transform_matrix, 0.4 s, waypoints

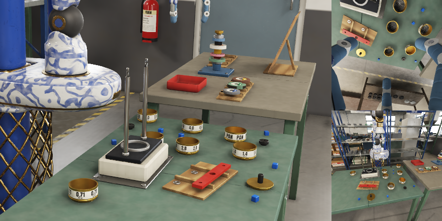R 449 27 1191, 0 -1 -100, 25 97 -1, 105, tips 0 -61 147, 52 30 147, -52 30 147. Base. Camera 903 -1625 1384, -28 92 -28, 95 30 4
matrix: -0.968 0.250 -0.003 0.449 0.250 0.968 -0.009 0.027 0.001 -0.009 -1.000 1.191; gripper: 0.105; thumb: 0.000 -0.061 0.147; index: 0.052 0.030 0.147; middle: -0.052 0.030 0.147
base: 0.000 0.000 0.000

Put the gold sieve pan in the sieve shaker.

matrix: -0.924 0.381 -0.003 0.484 0.381 0.924 -0.002 0.082 0.002 -0.003 -1.000 1.111; gripper: 0.101; thumb: 0.000 -0.058 0.147; index: 0.051 0.029 0.147; middle: -0.051 0.029 0.147
